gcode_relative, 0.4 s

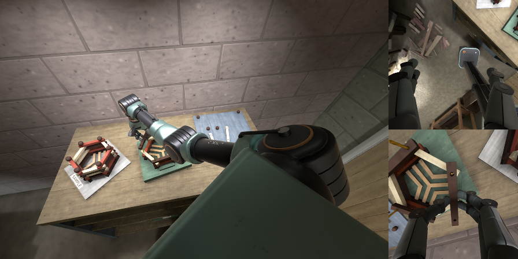R 645 -208 1027, 0 0 -100, 81 59 0, 9, tips 0 -13 145, 12 13 147, -12 14 146. L 380 353 1441, 0 0 -100, 0 -100 0, 126, tips 0 75 145, 12 -74 147, -12 -74 147. Base. Head -45 50. Camera 109 -53 1683, 45 -45 -77, -71 -71 0

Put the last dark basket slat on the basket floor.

T1 G91 G1 X0.9 Y0.1 Z-35.6 A0.0 B0.0 C0.0 S0.0
